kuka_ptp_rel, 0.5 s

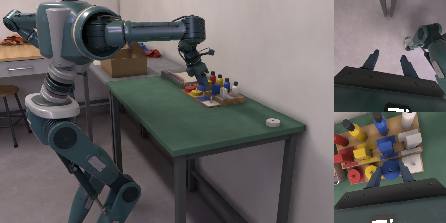R joints 93 34 -111 97 -116 65 83, 554 -162 847, 42 -7 -91, -18 -98 -1, 48. L joints 87 116 -147 132 41 -44 17, 128 396 702, 8 -3 -100, -31 -95 1, 60. Torso joints 352. Base. Camera -447 -1420 1305, 51 79 -34, 84 -54 -1

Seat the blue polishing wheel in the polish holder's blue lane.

R: PTP_REL {A1 -1.13, A2 -0.40, A3 -0.30, A4 -0.52, A5 -1.09, A6 -0.68, A7 0.60}
R: GRIP(43.2)
